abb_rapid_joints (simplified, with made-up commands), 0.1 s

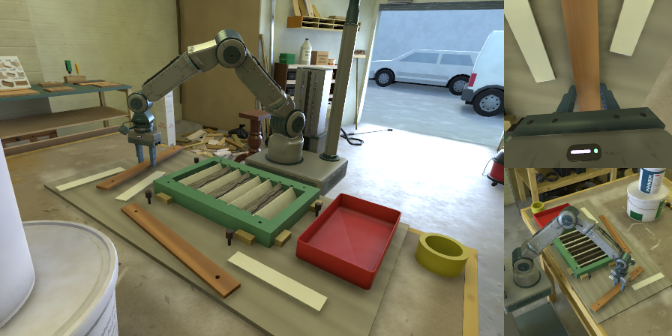R joints 17 41 -31 93 24 53 -72, 495 -342 35, 0 0 -100, 26 -97 0, 44. Torso joints 503. Base. Camera 1097 546 463, -76 -52 -40, -58 81 4
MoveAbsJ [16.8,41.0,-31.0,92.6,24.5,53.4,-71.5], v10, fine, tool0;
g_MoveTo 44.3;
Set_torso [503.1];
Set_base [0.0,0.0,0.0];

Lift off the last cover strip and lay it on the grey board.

MoveAbsJ [16.9,41.2,-30.9,92.6,24.6,53.2,-71.6], v10, fine, tool0;
g_MoveTo 30.3;
Set_base [-0.1,0.0,0.0];
